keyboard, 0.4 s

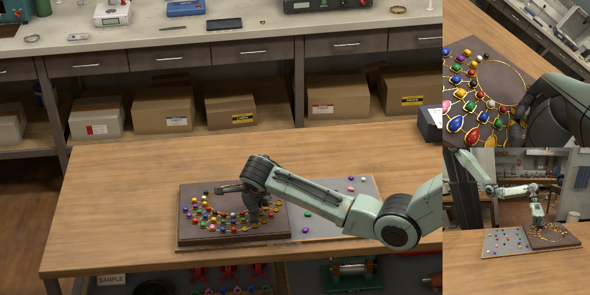R 2 1166 1408, 0 100 0, 3 0 100, 2, tips 22 41 129, 24 72 131, 8 52 88, -13 48 79. Camera 1216, -4 56 83, 100 7 0

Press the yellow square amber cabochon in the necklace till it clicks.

> d1 r2 w1 x2 thumb 0 5 0 index 1 -7 0
